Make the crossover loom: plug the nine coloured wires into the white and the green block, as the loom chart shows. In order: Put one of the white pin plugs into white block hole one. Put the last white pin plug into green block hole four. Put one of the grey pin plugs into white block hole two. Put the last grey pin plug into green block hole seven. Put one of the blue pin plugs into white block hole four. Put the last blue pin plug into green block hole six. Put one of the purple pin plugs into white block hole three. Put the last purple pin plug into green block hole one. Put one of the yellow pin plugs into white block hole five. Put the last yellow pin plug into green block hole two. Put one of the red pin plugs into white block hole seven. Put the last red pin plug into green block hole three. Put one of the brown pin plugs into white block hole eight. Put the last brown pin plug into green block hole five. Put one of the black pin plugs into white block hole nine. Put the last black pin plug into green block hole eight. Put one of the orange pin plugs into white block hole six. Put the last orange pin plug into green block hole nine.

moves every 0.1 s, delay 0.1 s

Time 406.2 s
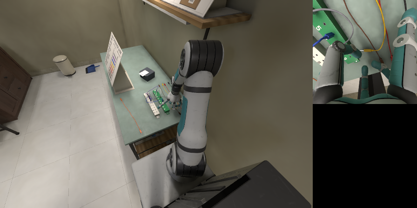C551 R532681391499600499556500417032t500475632i609465633m514519632r486520632l388464630e531542323 E475551

Rt500500501i504499496r500500501l499500499
R501499499500500500500i504498496m501501501
hold
hold
R505508500500505500500t500502500i504499496m499498500r501498500
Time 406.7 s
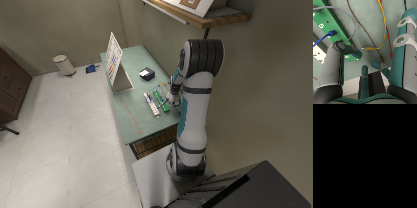C551 R532680390500600500556500417033t500475633i609464632m514519633r486520633l389464631e531542322 E475551

R510518501500511500500t500505500m497496500r503496500
R511523501500513500500t500502499i503499497m498498499r501498499l499500499
R510524500501511500500t500501500i503499497m499499500r501499500l499499498
R506520499501506500500m499500500r501500500
R502514499500502500500t500502499i502499498m498498499r502498499l499499499
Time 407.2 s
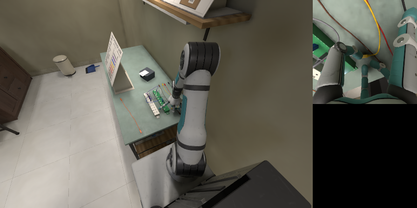C551 R536692391500600500540500408026t500478633i609464632m512517633r488517633l391464632e533548330 E475551

R500507500t500501500i503499497m499499500r501499500l497499497
Rm500499499r500499499
Rt500502499i501500499m499498499r501498499l500500499
Rt500503500i504499497m499499500r501498500l497499497
Rt500504501m498497501r502497501
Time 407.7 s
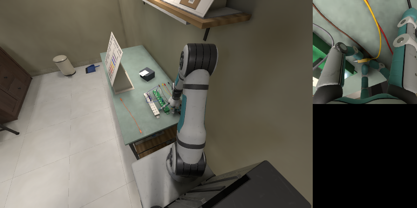C551 R536694391500600500540500408021t500481632i609465633m511515632r489515632l392464633e533549332 E475551

Rt500504501m498497501r502497501
Rt500505500m497496500r503496500
Rt500505500m497496500r503496500
Rt500505500m497496500r503496500
Rt500499500m500500499r503496500
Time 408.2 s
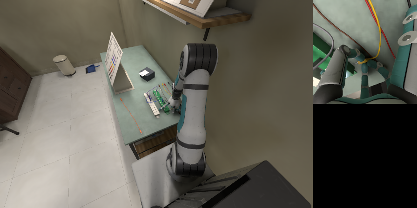C551 R536694391500600500540500408009t500488633i613463629m508511634r492510633l390464632e533549332 E475551

Rt500501499m499498498r501499498
Rt500503498i496501504m498497497r502498497l500501500
Ri494502505l502501502
Rt500503498i494502505l503501503
R501500499i494502505l503501502
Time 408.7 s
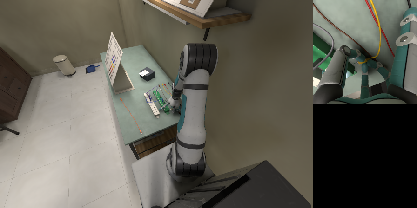C551 R536694391500600500540500408008t500488632i607465634m508511633r493510633l392465634e533549332 E475551

R501501499i494502505r501498498
R500502499i494502504l503501502
R500503499t500502499i496501503l505502504
Rl506502504
Ri495502504
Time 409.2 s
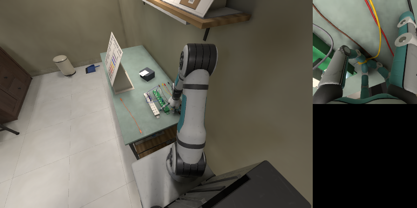C551 R536695391500600500540500408008t500488632i605466636m508511633r493510632l395466636e533549332 E475551

Ri496501503
Rl506502504
hold
hold
hold
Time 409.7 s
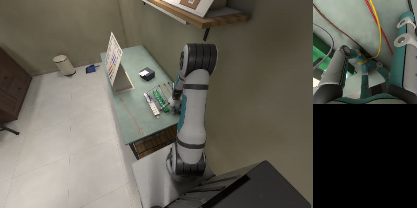C551 R536694391500600501540501408008t500488632i605466636m508511633r493510632l396466636e533549332 E475551

hold
hold
hold
Rt500501500i497501502m498496498l506502504
hold
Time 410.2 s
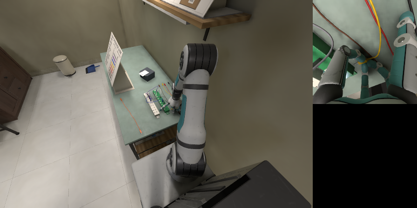C551 R536694391500600501540501408008t500488632i605466636m508511633r493510632l396466636e533549332 E475551

hold
R501495499i495501504m498496497
R500489500500499499500
R497486503503494494500
R495487505505489490500i502500499l502500502
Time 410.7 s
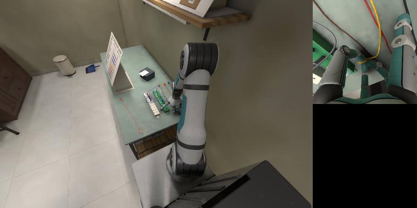C551 R536691392503600502543501410008t500488633i601467639m508510633r493509632l401468640e532547329 E475551

R494490505505488489500
R495493504505490490500
R498496503504494495500l500500499
R500498500
hold
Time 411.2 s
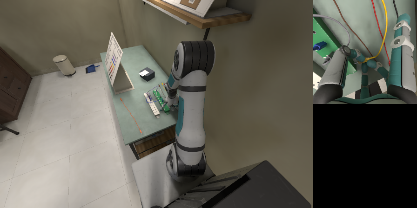C551 R534688394515598511556500417008t500488633i602467638m508510633r493509632l402468640e528545326 E475551

Rl500500501
hold
hold
Rl499500499
Rm498497498l497499497
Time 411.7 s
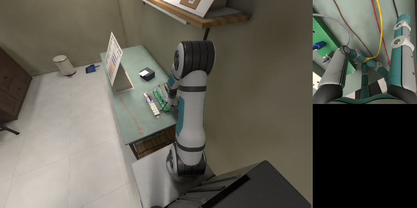C551 R534688394515598511556500417008t500488633i602467638m508510633r493509632l402468641e528545326 E475551

hold
Rl501500500
hold
hold
hold
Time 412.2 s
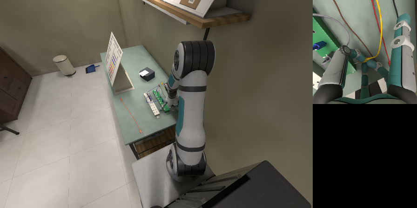C551 R534688394515598511556500417008t500488633i602467638m508510633r493509632l401468640e528545326 E475551

hold
hold
hold
hold
hold
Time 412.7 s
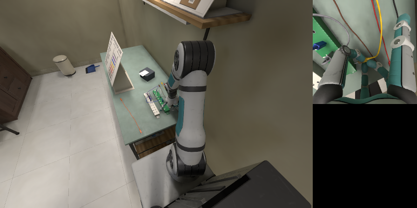C551 R534688394515598511556500417008t500488633i602467638m508510633r493509632l402468640e528545326 E475551

hold
hold
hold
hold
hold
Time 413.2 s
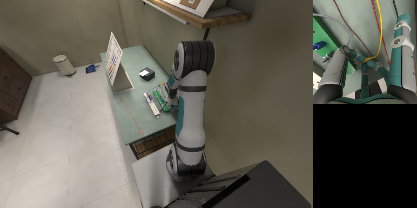C551 R534688394515598511556500417008t500488633i602467638m508510633r493509632l402468640e528545326 E475551

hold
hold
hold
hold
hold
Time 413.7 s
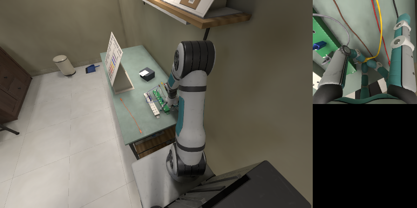C551 R534688394515598511556500417008t500488633i602467638m508510633r493509632l402468640e528545326 E475551

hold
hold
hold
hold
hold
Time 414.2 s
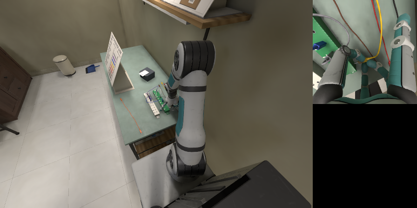C551 R534688394515598511556500417008t500488633i602467638m508510633r493509632l402468640e528545326 E475551

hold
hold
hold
R502504498495498506500
R504508496491497512500
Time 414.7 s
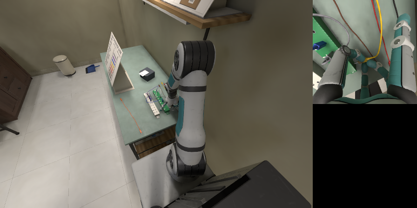C551 R535688394512599508557500418008t500488633i602467638m508510633r493509632l402468640e529545328 E475551

R504509497493498511500
R502508498496498507500
R500507499498499504500
R500507499i501499499m499498498r500499499
Rt500501500m500499500r500499500
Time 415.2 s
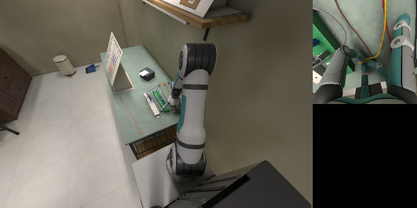C551 R535694393499600500559500419008t500488633i603467638m508510633r493509632l401468640e532549332 E475551

R501500499t500499500i500501500m500501500r500501500
R501500499500500499500i500501500r500501500
Rt500499500i501500500m501501500r499501500
Rt500499500r499501500
Rt500497500m502502500r498503500
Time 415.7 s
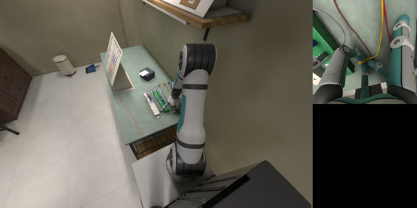C551 R535694393500600500559500419011t500486633i602467638m508511633r492510632l401467639e532549332 E475551

Rt500496500i501500499m502503500r498504500
Ri502499498r498503500
R500500499i503499498
Ri499500501l502501501
Ri498501502
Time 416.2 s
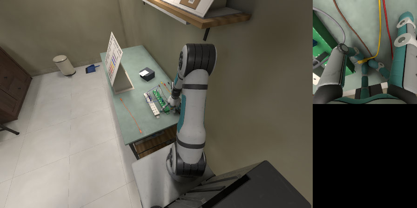C551 R535694393500600500559500419018t500482633i605466636m510514633r490514632l401467639e532549332 E475551

hold
Rl502501502
hold
Ri498501501
hold
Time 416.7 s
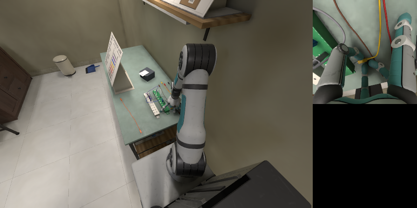C551 R535694393499600500559500419019t500482633i603467638m510514633r490514632l401468640e532549332 E475551

Ri498501502
Ri502499498
Rl502501501
R500500498500503500500i501499499
R500501498500508499500t500501499i499500501m499499499l496499497
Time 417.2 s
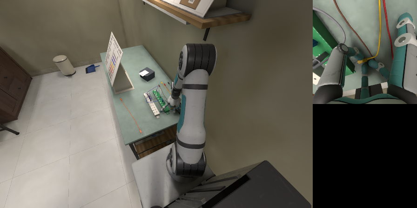C551 R535694393499600500558500418019t500482633i604466637m510514633r490514632l401468640e533549332 E475551

R500501498500508499500t500505499i509497493m497496499r502497500l486495489
Rt500506499r503496500
Rt500505500m497496500
Rm499500500r503496500
Rt500501499m499499499r501499499l499500500
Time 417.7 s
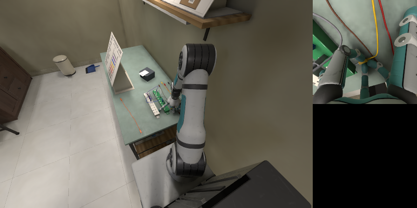C551 R535694392500600500552500414010t500488633i611464631m508511634r492511633l388464630e532549332 E475551

Rt500502498i499500501m498497497r501498497l504501504
R500500499i497501503l506502505
R500501499t500503498i495501504m498496497r501498498l506502505
R500502499i496501504l505502504
R500503500t500502499i497501503m498497498l506502505
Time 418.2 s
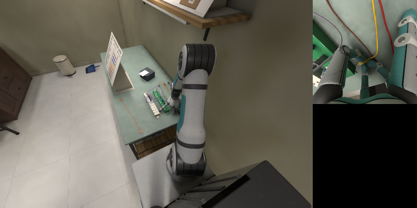C551 R535695392500600500552500414009t500489631i607465634m507511632r493511632l394466635e532549333 E475551

Rl506502505
R501502499i497501502m499497499l505501503
Rl502500501
Ri496501503r502498499l502500502
Ri494502504l506502504
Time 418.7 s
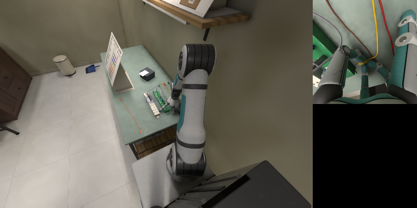C551 R535695392500600500552500415009t500489631i607465634m507511632r492510632l394466635e532549333 E475551

hold
Ri494502504l505501503
Ri494502504l506502504
hold
hold
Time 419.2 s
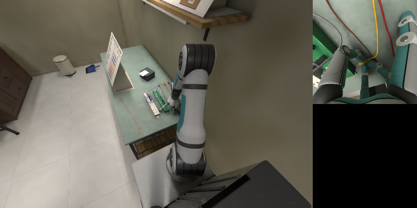C551 R535695393500600500552500415008t500489632i605466635m507511632r493510632l395466636e532549333 E475551

hold
hold
hold
hold
hold
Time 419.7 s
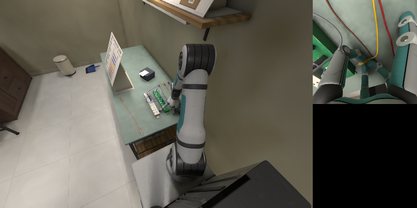C551 R535695393500600500552500414008t500489632i605466635m507511632r493510632l395466636e532549333 E475551

hold
R500501499500501500500t500501500i496501503m499496498l505501503
R501500499500502500500i498501502m500498499r501499499l503501502
Rt500500499i501500500m500501500r499500500l499500500
Rt500500499i501500500r499501500
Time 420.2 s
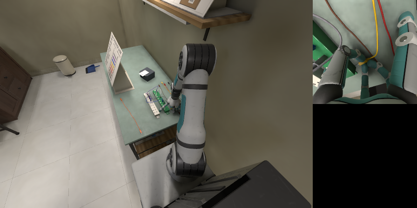C551 R535694392499600501551501414009t500488632i605465636m508511633r493511633l395467636e532549333 E475551

R500502499t500499500i501500499m500501500
R500502499t500498500m501501500r499501500l499499499
R501502499t500497500m502502500r499502500l500499500
Rt500501501i507498494m500498500r501498500l494497494
Rt500504501m498496500r503496500
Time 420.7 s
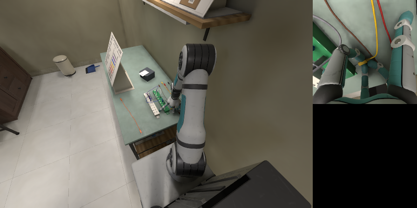C551 R535695392500600501551501414013t500486632i606465635m509513633r492512633l391465633e532549333 E475551

Ri507498494
Rt500501500m500499500r500499500
Rt500503498i500500499m498497498r502498498l498499498
Ri496501503r502497498l501500500
Rt500504498i494502505l502501502
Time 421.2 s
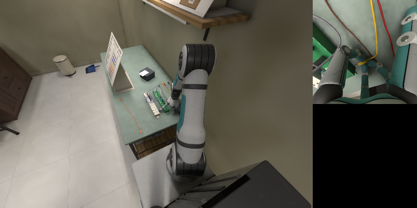C551 R535695392500600500550500414008t500488633i610464631m508511633r493510633l392465633e532549333 E475551

Ri494502505l502501502
Rt500503498i494502505l502501502
Ri494502505l503501502
hold
hold
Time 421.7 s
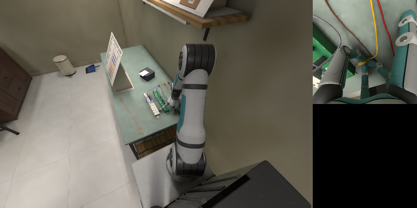C551 R535695392500600501550501414008t500489633i607465635m508511633r493510633l393465634e532549333 E475551

Rl505502504
Rl506502505
hold
Rl504501503
Rl502501502
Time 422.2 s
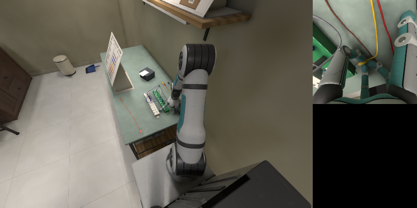C551 R535695393499600501550501414008t500489633i606466635m508511633r493510633l394466635e532549333 E475551

R500498499
R500493499499500499500
R500489499501499496500
R499489501505496491500
R498491502507495489500r501498498l500499500
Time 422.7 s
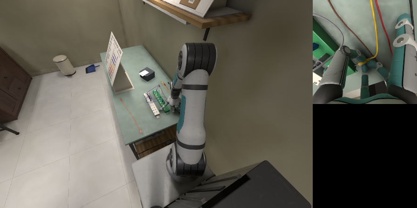C551 R535691393506600504553500415008t500489633i602467638m508511633r493510633l396467637e530547330 E475551

R498494503506496491500l499499499
R499497501504498494500
R500498500502499497500i500500499l499500499
hold
Ri499500500
